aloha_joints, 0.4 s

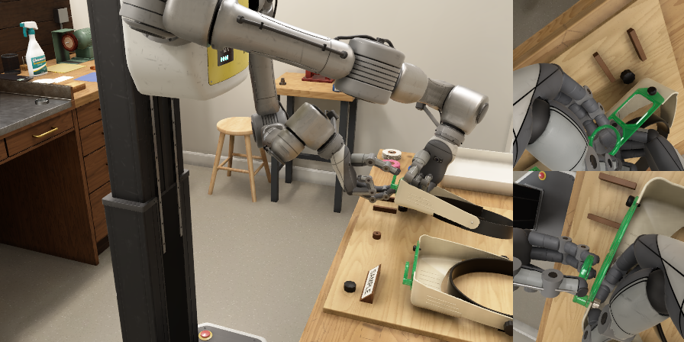R joints 77 -2 -88 55 95 -103 -1, 511 42 974, -40 -84 -36, -8 43 -90, 1, tips 18 39 122, 19 64 124, 7 47 73, -11 44 65. L joints 3 13 -60 118 -35 -90 -119, 481 79 977, 99 9 -11, 11 -5 99, 29, tips 14 -24 134, 24 -70 135, 7 -69 135, -11 -47 60. Torso joints 880. Base. Camera 571 -1009 1466, -33 85 -40, 93 36 0
[0.058, 0.220, -1.052, 2.054, -0.611, -1.573, -2.085, 0.28, 0.014, -0.024, 0.134, 0.024, -0.070, 0.135, 0.007, -0.069, 0.135, -0.011, -0.047, 0.060, 1.349, -0.041, -1.529, 0.955, 1.656, -1.793, -0.020, 0.01, 0.018, 0.039, 0.122, 0.019, 0.064, 0.124, 0.007, 0.047, 0.073, -0.011, 0.044, 0.065, 0.880, 0.000, 0.000, 0.000]

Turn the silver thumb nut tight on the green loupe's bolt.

[0.230, 0.165, -1.232, 1.768, -0.902, -1.929, -2.520, 0.14, 0.013, -0.061, 0.121, 0.022, -0.047, 0.125, 0.007, -0.057, 0.131, -0.011, -0.047, 0.061, 1.348, -0.041, -1.529, 0.957, 1.655, -1.791, -0.017, 0.02, 0.018, 0.038, 0.122, 0.019, 0.065, 0.124, 0.007, 0.047, 0.074, -0.011, 0.045, 0.065, 0.881, 0.000, 0.000, 0.000]
